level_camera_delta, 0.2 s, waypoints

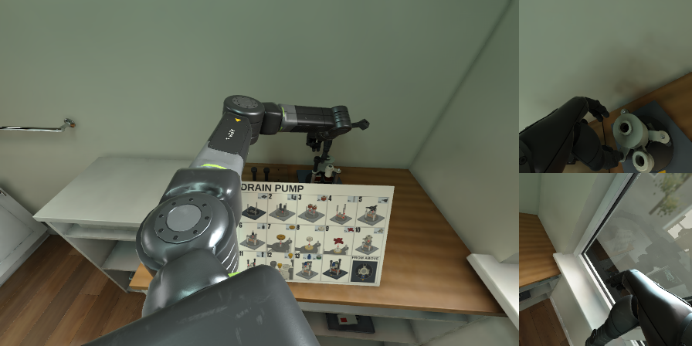R 498 177 -87, 0 100 0, 91 0 42, 96, tips 15 -12 123, 21 106 124, 4 106 125, -13 107 122, -28 104 102. L 237 479 669, 0 100 0, 10 0 -99, 62, tips 15 -7 123, 24 -84 126, 6 -84 125, -10 -40 66, -21 -39 59. Base. Head 65 41. Camera 1484, 0 65 76, 100 0 0

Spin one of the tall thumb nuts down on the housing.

R499500500 L487501490500500500485t499485498i500500500m500500500r500500500l499500500 B500500500
